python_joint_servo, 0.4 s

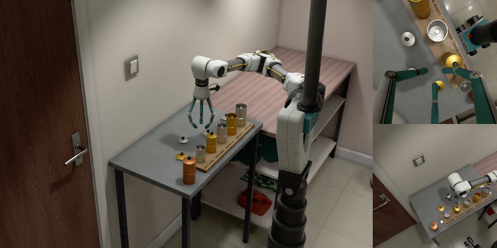R joints 91 42 -77 123 96 -100 -36, 493 -107 136, -2 2 -100, -46 89 3, 39, tips 0 -26 199, 22 13 199, -22 13 199. Torso joints 325. Base. Camera -366 1523 1223, 43 -75 -51, -87 -50 0
arm.servo_j([1.595, 0.739, -1.341, 2.147, 1.681, -1.744, -0.629])
arm.gripper.move(0.039)
arm.move_thumb(0.000, -0.026, 0.199)
arm.move_index(0.022, 0.013, 0.199)
arm.move_middle(-0.022, 0.013, 0.199)
torso.move(0.325)
base.move(0.000, 0.000, 0.000)

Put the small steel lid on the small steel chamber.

arm.servo_j([1.508, 0.651, -1.420, 1.844, 1.500, -1.675, -0.863])
arm.gripper.move(0.043)
arm.move_thumb(0.000, -0.028, 0.199)
arm.move_index(0.024, 0.014, 0.199)
arm.move_middle(-0.024, 0.013, 0.199)
